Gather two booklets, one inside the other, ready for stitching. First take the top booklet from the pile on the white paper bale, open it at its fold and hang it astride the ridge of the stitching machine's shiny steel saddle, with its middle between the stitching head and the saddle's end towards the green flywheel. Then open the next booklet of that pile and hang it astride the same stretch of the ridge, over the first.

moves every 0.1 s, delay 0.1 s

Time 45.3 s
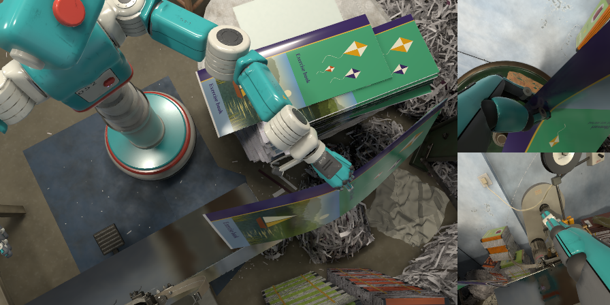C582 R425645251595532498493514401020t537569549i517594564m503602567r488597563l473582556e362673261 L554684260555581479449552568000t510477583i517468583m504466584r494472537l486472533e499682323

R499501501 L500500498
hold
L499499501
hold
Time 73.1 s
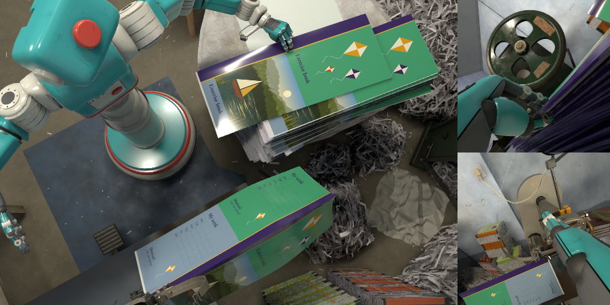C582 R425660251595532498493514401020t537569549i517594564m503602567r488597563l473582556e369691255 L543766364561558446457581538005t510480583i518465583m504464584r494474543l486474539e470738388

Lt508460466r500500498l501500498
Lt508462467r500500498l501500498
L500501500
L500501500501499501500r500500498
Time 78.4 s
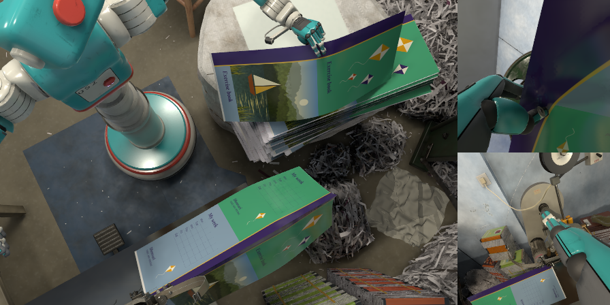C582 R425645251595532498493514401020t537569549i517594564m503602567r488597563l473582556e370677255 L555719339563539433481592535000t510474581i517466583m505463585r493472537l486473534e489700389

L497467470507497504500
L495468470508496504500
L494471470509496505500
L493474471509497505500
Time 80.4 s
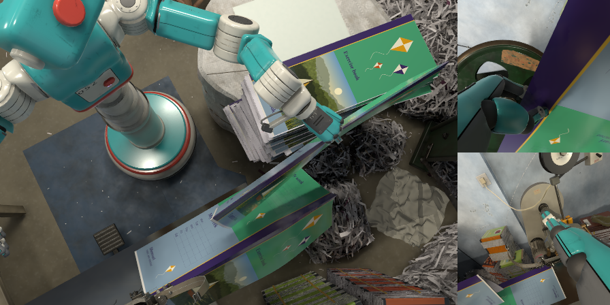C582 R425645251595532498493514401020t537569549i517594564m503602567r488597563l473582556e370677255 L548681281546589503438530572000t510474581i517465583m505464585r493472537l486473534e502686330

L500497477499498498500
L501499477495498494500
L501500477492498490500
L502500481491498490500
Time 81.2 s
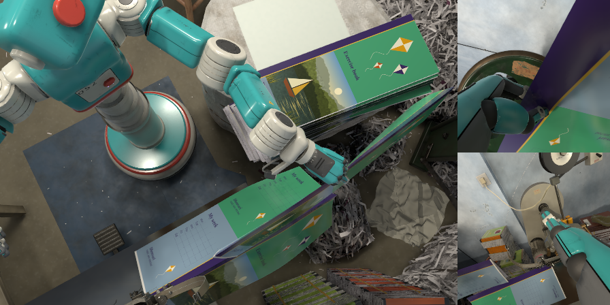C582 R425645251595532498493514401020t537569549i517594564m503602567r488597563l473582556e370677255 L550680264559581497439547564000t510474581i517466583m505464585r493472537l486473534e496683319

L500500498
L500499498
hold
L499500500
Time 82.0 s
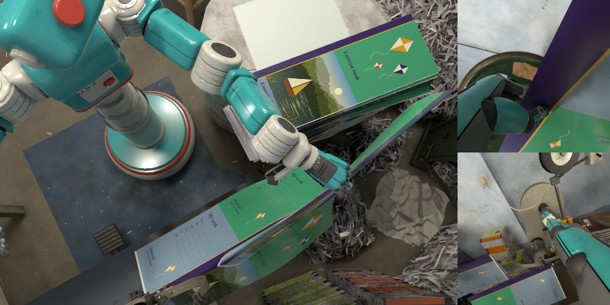C582 R425645251595532498493514401020t537569549i517594564m503602567r488597563l473582556e370677255 L552680262559581496439547564000t510474581i517466583m505464585r493472537l486473534e495682317

hold
L498500502
L498500503
hold
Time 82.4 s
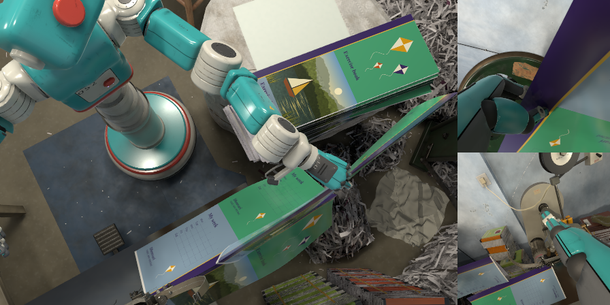C582 R425645251595532498493514401020t537569549i517594564m503602567r488597563l473582556e370677255 L551680262559581496439547564000t510474581i517466583m505464585r493472537l486473534e495682317

hold
hold
hold
hold
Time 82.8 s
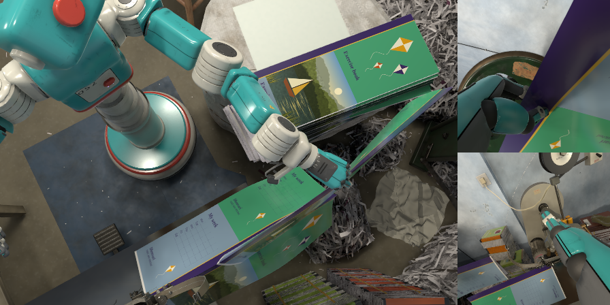C582 R425645251595532498493514401020t537569549i517594564m503602567r488597563l473582556e370677255 L551680262559581496439547564000t510474581i517466583m505464585r493472537l486473534e495682318

hold
hold
hold
hold
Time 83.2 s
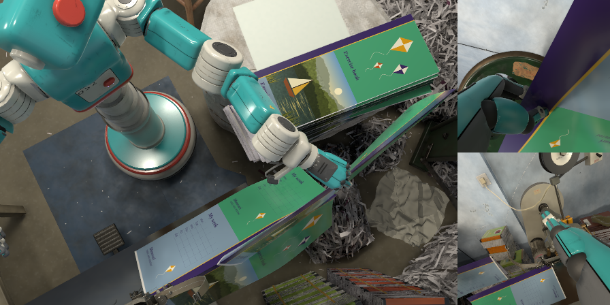C582 R425645251595532498493514401020t537569549i517594564m503602567r488597563l473582556e370677255 L551680262559581496439547564000t510474581i517466583m505464585r493472537l486473534e495682318

hold
hold
hold
hold
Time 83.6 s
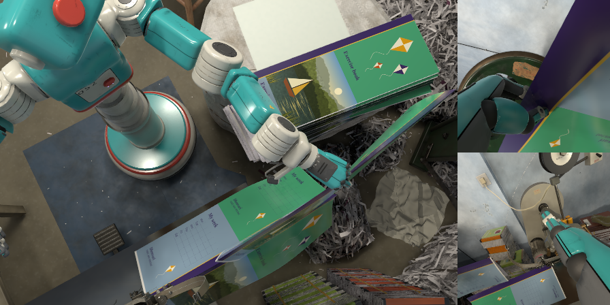C582 R425645251595532498493514401020t537569549i517594564m503602567r488597563l473582556e370677255 L551680262559581496439547564000t510474581i517466583m505464585r493472537l486473534e495682318

hold
hold
hold
hold
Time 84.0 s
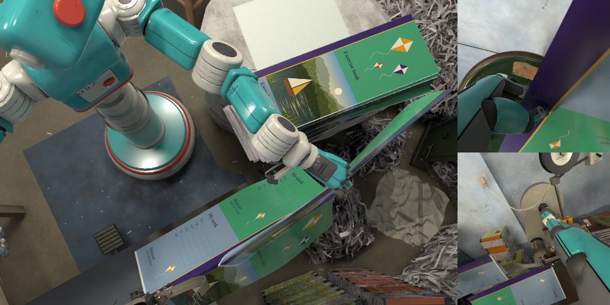C582 R425645251595532498493514401020t537569549i517594564m503602567r488597563l473582556e370677255 L551680262559581496439547564000t510474581i517466583m505464585r493472537l486473534e495682318

hold
hold
hold
hold
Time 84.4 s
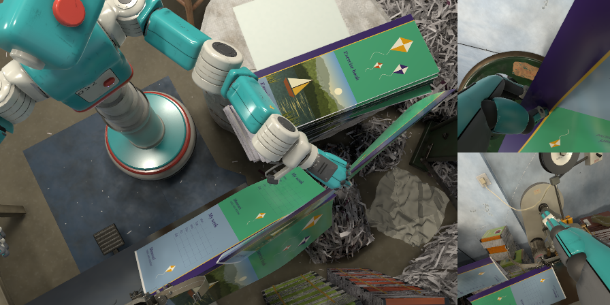C582 R425645251595532498493514401020t537569549i517594564m503602567r488597563l473582556e370677255 L551680262559581496439547564000t510474581i517466583m505464585r493472537l486473534e495682318

hold
hold
hold
hold
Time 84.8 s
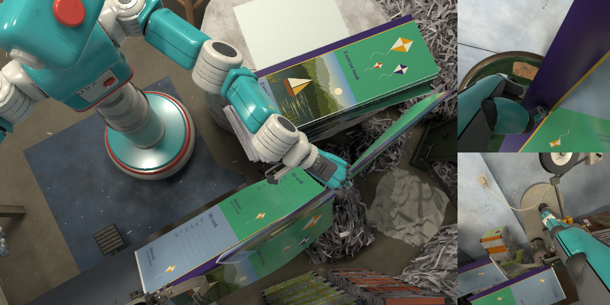C582 R425645251595532498493514401020t537569549i517594564m503602567r488597563l473582556e370677255 L551680262559581496439547564000t510474581i517466583m505464585r493472537l486473534e495682318

hold
hold
hold
hold
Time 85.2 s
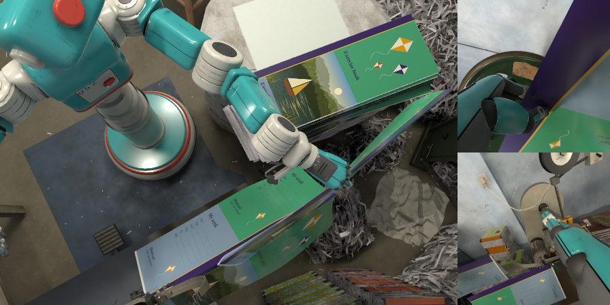C582 R425645251595532498493514401020t537569549i517594564m503602567r488597563l473582556e370677255 L551680262559581496439547564000t510474581i517466583m505464585r493472537l486473534e495682318

hold
hold
hold
hold
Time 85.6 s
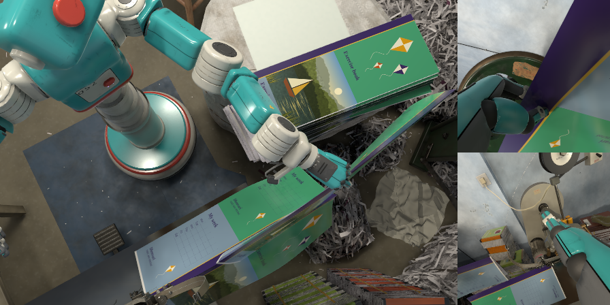C582 R425645251595532498493514401020t537569549i517594564m503602567r488597563l473582556e370677255 L551680262559581496439547564000t510474581i517466583m505464585r493472537l486473534e495682318

hold
hold
hold
hold
hold
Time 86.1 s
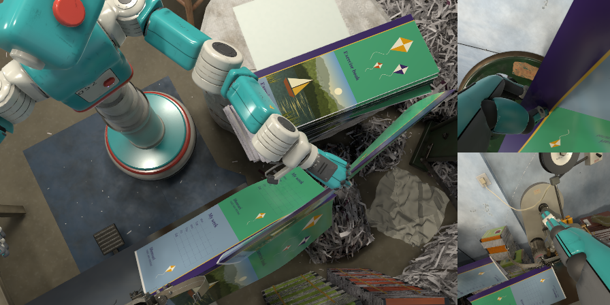C582 R425645251595532498493514401020t537569549i517594564m503602567r488597563l473582556e370677255 L551680262559581496439547564000t510474581i517466583m505464585r493472537l486473534e495682318

hold
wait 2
L498500500500501500500
L499500500500502500500
L499500499500503500500
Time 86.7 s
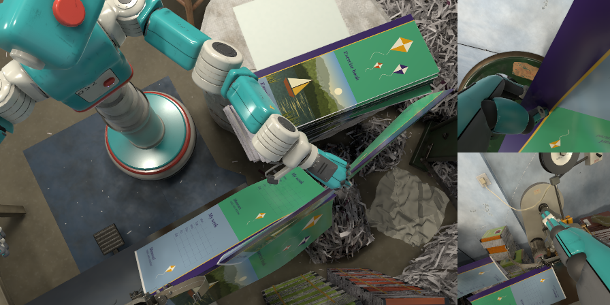C582 R425645251595532498493514401020t537569549i517594564m503602567r488597563l473582556e370677255 L551680262559581496440547565000t510474581i517466583m505464585r493472537l486473534e495682317

L499500499500503500500
L499500499500503500500
L499501499500503500500
L499501499
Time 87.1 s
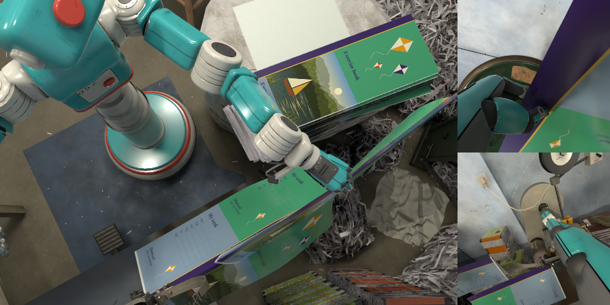C582 R425645251595532498493514401020t537569549i517594564m503602567r488597563l473582556e370677255 L552680261558581493443547567000t510474581i517466583m505464585r493472537l486473534e495681317

L498501500500502499500
L498502500501502498500
L498504500501501498500
L497506500502500498500
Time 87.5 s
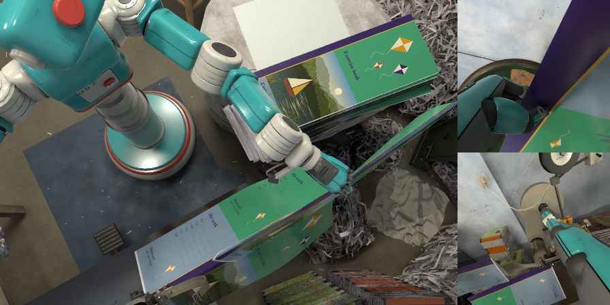C582 R425645251595532498493514401020t537569549i517594564m503602567r488597563l473582556e370677255 L552681260560580492446547569000t510474581i517466583m505464585r493472537l486473534e495682317

L497508501503500497500
L497510501503500496500
L498512500502500496500
L498512500502500496500
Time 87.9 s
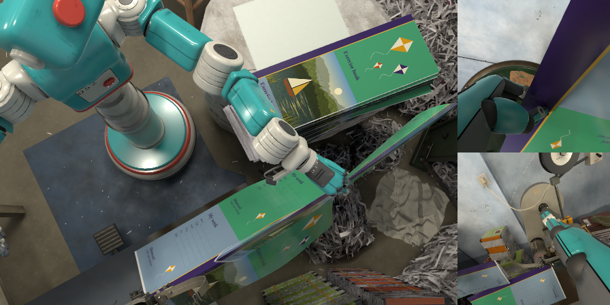C582 R425645251595532498493514401020t537569549i517594564m503602567r488597563l473582556e370677255 L551684260563577495448547571000t510474581i517466583m505464585r493472537l486473534e496686318

L497513500502501496500
L497516499501501497500
L498519498500501497500
L498522496500502497500
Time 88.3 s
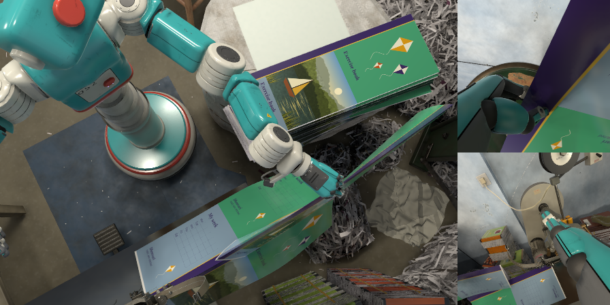C582 R425645251595532498493514401020t537569549i517594564m503602567r488597563l473582556e370677255 L551691259567574496451548573000t510474581i517466583m505464585r493472537l486473534e497692319

L498525495500502498500
L498527494500502498500
L498527494501502498500i491524485
L497527495501502498500
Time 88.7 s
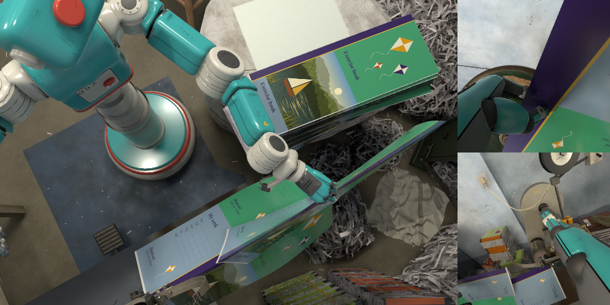C582 R425645251595532498493514401020t537569549i517594564m503602567r488597563l473582556e370677255 L551702256569572494455549574000t510474581i517466583m505464585r493472537l486473534e496697319

L495526495500503499500
L492526494499503499500
L490525493499504499500
L488524491498504500500
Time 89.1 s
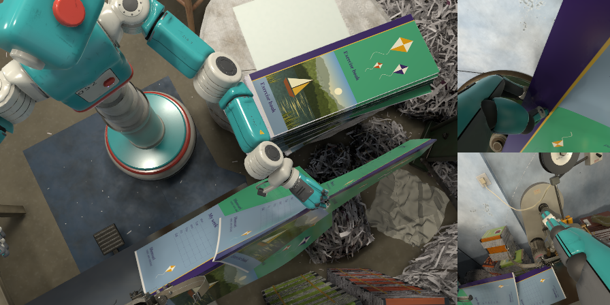C582 R425645251595532498493514401020t537569549i517594564m503602567r488597563l473582556e370677255 L549712254570571492458550576000t510474581i517466583m505464585r493472537l486473534e495701319

L486523490498505500500
L484521490498505500500
L483519490497505501500
L481518490497505502500
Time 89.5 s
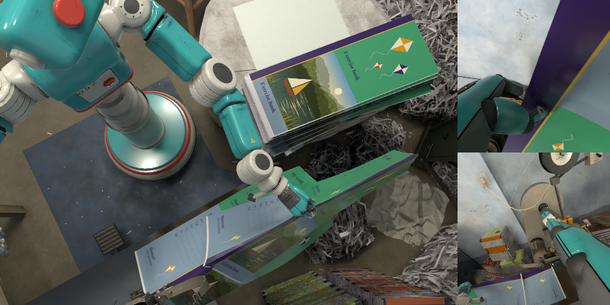C582 R425645251595532498493514401020t537569549i517594564m503602567r488597563l473582556e370677255 L544721249569571485463552577000t510474581i517466583m505464585r493472537l486473534e492707318

L479518490498505502500
L481515491498505502500
L485511493499504502500
L491506496
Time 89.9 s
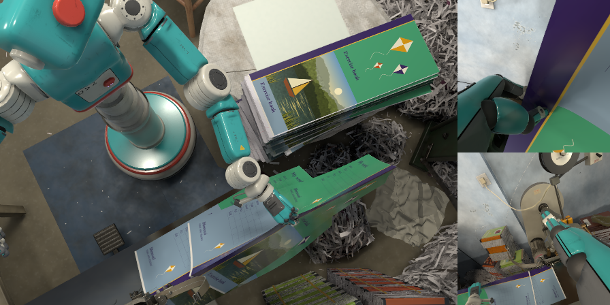C582 R425645251595532498493514401020t537569549i517594564m503602567r488597563l473582556e370677255 L535729244565573477467554578000t510474581i517466583m505464585r493472537l486473534e488711316

L497502499500501500500
hold
L499500501
hold
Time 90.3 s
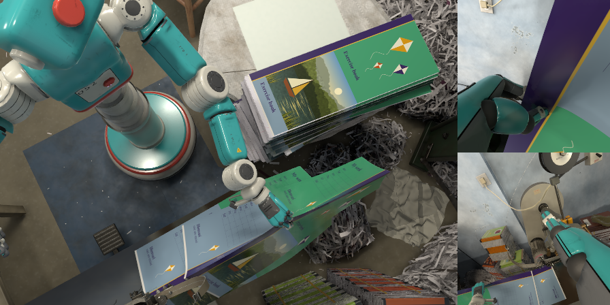C582 R425645251595532498493514401020t537569549i517594564m503602567r488597563l473582556e370677255 L534731243564573477468553578000t510474581i517465583m505464585r493472537l486473534e488711316

L495501499
L489502496499501500500
L483503493
L479503490499501501500e494499494
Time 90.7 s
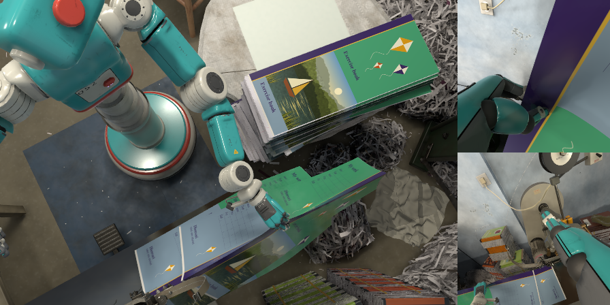C582 R425645251595532498493514401020t537569549i517594564m503602567r488597563l473582556e370677255 L530731241564573476468554578000t510474581i517465583m505464585r493472537l486473534e486712315

L478503489
L478503490500501501500
L477503490500501502500
L476502489499501502500
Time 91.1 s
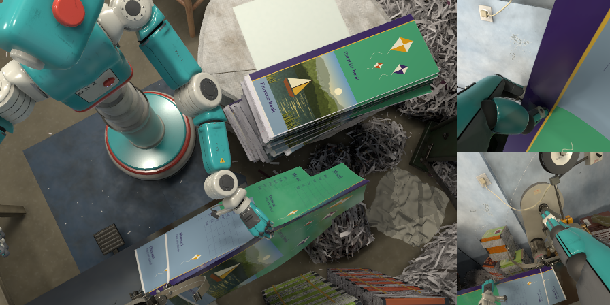C582 R425645251595532498493514401020t537569549i517594564m503602567r488597563l473582556e370677255 L522733237562574475468553578000t510474581i517465583m505464585r493472537l486473534e484712313

L477502488499500502500
L478502489499499501500
L480501491499499501500
L483501493
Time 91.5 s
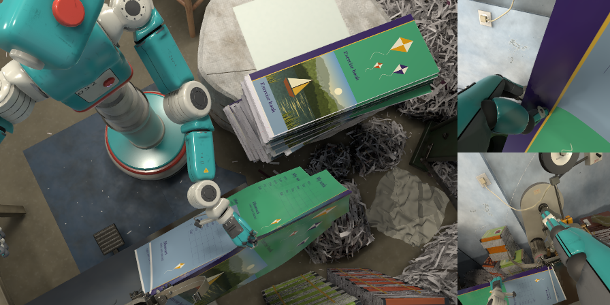C582 R425645251595532498493514401020t537569549i517594564m503602567r488597563l473582556e370677255 L512733231560576475465553577000t510474581i517465583m505464585r493472537l486473534e477712308

L489501496499500501500
hold
hold
L499500501
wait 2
L500500500
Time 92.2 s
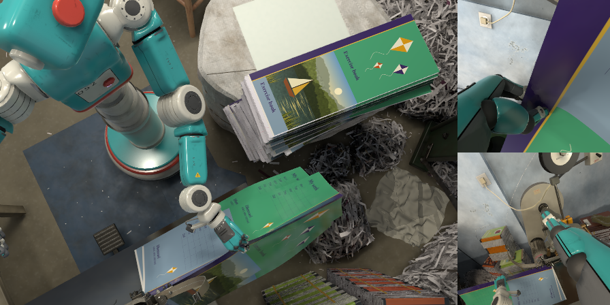C582 R425645251595532498493514401020t537569549i517594564m503602567r488597563l473582556e370677255 L509734230559576474465554577000t510474581i517465583m505464585r493472537l486473534e475711306

hold
hold
hold
L500504501498500503500
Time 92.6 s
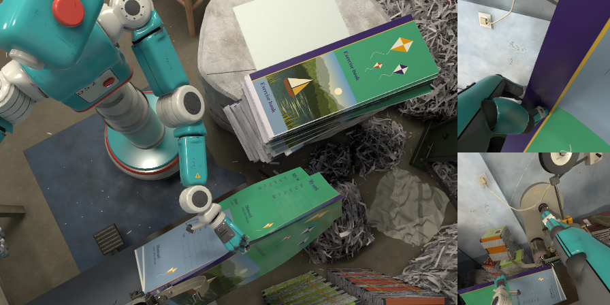C582 R425645251595532498493514401020t537569549i517594564m503602567r488597563l473582556e370677255 L509734230559576474465554577000t510474581i517465583m505464585r493472537l486473534e475711306

L500507501497500505500t507463469m496525480
L500507501498500504500t505471481i494516491m497518487r500500501l500500501e502497499
Lt501492496i498501498m499502495r500501504l501501503e503496499
L500502502t500510501i500487500m499490498l500501503
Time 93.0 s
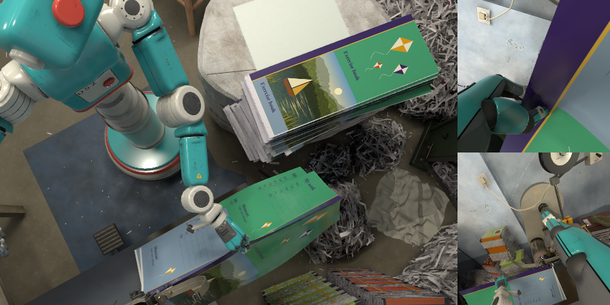C582 R425645251595532498493514401020t537569549i517594564m503602567r488597563l473582556e370677255 L509736230556578472462554575000t510474581i517465583m505464585r493472537l486473534e475710306

Lt499513501i500486499m499489497r500501505l500501504
L499501501t500516502i499488499m499490498
Lt500509500i499495499m500494499r500501502l500501502
Lt500503500i499500500m500499500r500500501l500500501e502496499
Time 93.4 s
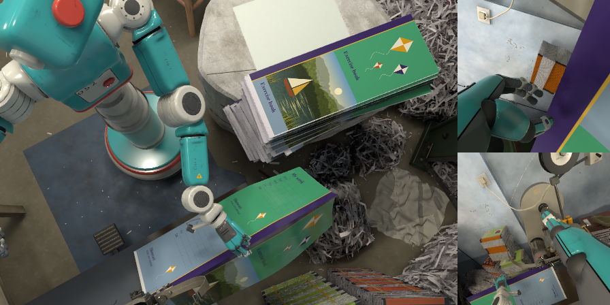C582 R425645251595532498493514401020t537569549i517594564m503602567r488597563l473582556e370677255 L509736230555578472462554575027t510487582i516450583m504451582r493474543l486474539e475710306

L500499502t500499500
L501492505
L501484508m500501501
L501476511
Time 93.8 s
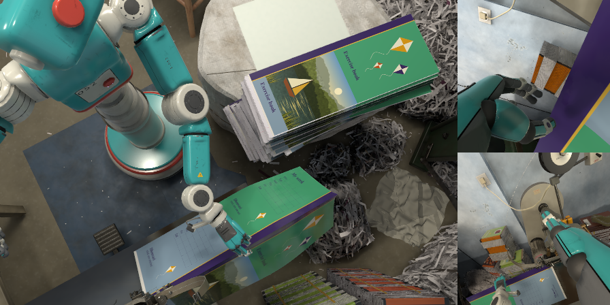C582 R425645251595532498493514401020t537569549i517594564m503602567r488597563l473582556e370677255 L509734231555578472462554575025t510487582i516452583m504452582r493473543l485474539e477710307

L502470514
L502467517
L502468518
L503472520
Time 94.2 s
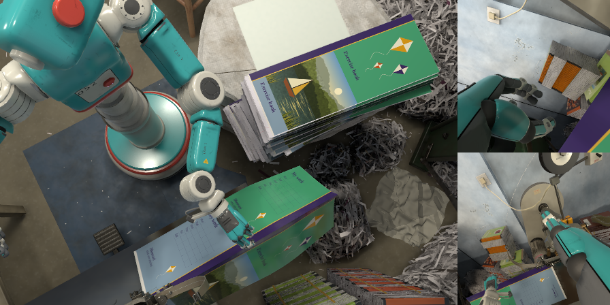C582 R425645251595532498493514401020t537569549i517594564m503602567r488597563l473582556e370677255 L510719237555578472462554575024t510487582i515452583m504452583r493473543l485474539e488709314

L504476524
L507478531
L509479539
L510480545
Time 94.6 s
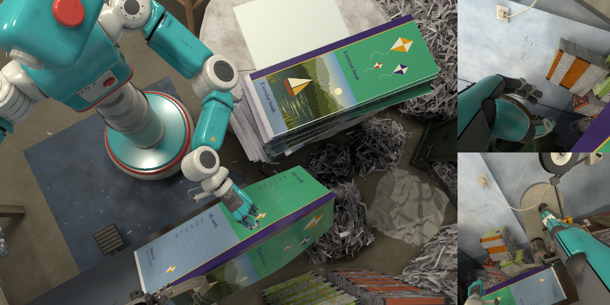C582 R425645251595532498493514401020t537569549i517595564m503602567r488597563l473582556e370677255 L514709250555578472462554575024t510486582i515452583m504452583r493473543l485474539e496708324

L511481548e521492540
L511483548
L511485545
L509488537
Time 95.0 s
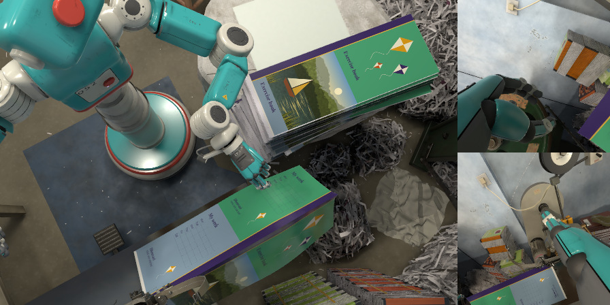C582 R425645251595532498493514401020t537569549i517595564m503602567r488597563l473582556e370677255 L518702268556578472462554575024t510486582i515452583m504452583r493473543l485474539e502706338

L506491528
L503495516
hold
hold
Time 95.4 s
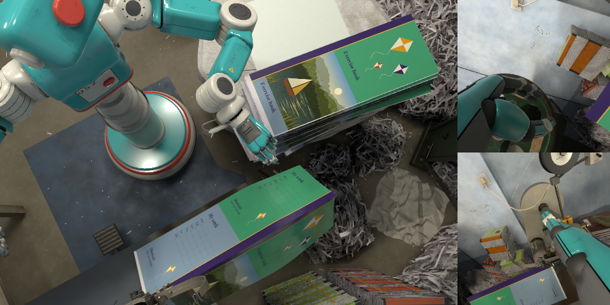C582 R425645251595532498493514401020t537569549i517594564m503602567r488597563l473582556e370677255 L521699278555578472462554575024t510486582i515452583m504452583r493473543l485474539e505703349

hold
hold
hold
hold
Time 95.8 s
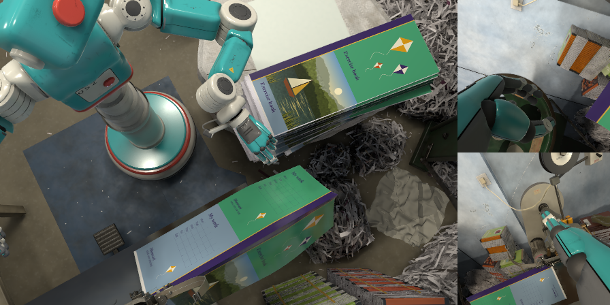C582 R425645251595532498493514401020t537569549i517594564m503602567r488597563l473582556e370677255 L521699278555578472462554575024t510486582i515452583m504452583r493473543l485474539e505703349

hold
hold
hold
hold
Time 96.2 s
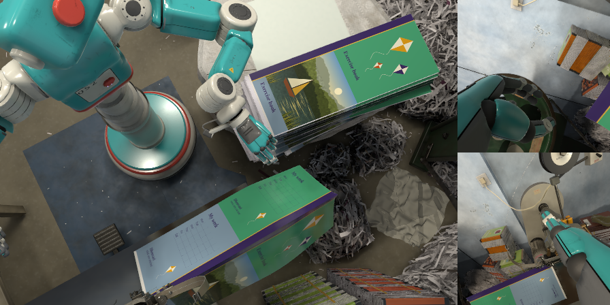C582 R425645251595532498493514401020t537569549i517594564m503602567r488597563l473582556e370677255 L521699278555578472462554575024t510486582i515452583m504452583r493473543l485474539e505703349

done
